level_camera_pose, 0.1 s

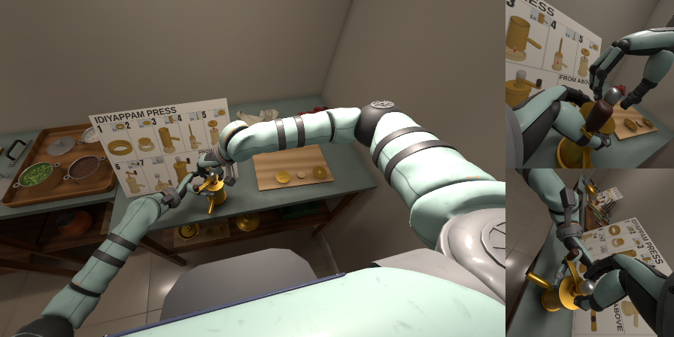R -118 501 311, 2 100 0, -95 2 32, 32, tips 12 16 105, 20 61 105, 5 61 105. L -128 549 314, 93 34 10, 10 0 -99, 56, tips 13 -3 105, 20 -74 106, 5 -71 105. Base. Head -13 54. Camera 663, 1 83 56, 100 -1 0
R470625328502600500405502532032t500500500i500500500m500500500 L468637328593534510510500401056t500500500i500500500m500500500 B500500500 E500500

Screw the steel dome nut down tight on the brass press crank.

R470625328501600500401501488033 L468637328593535510510500401042t500484500i499512500m500506500
